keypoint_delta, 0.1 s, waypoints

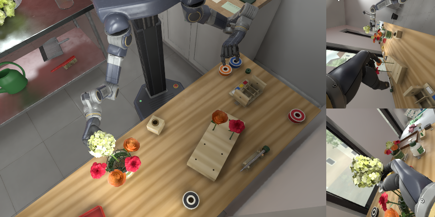R -265 767 248, 76 11 -64, -64 -1 -76, 1, tips 14 37 124, 24 53 126, 6 54 125, -10 42 57, -22 41 53. L 285 829 703, 12 76 -64, 85 25 46, 48, tips 15 -4 125, 15 -90 126, 6 -44 74, -10 -41 66, -21 -39 60. Base. Camera 1938, -5 88 47, 100 6 0

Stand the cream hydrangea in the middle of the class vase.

R502495499496516498502516505t500507498i499497499m500496498r500499500l501499502 L500500500497499499505502502t500500500i500501500m500500500l500500500 B500500500
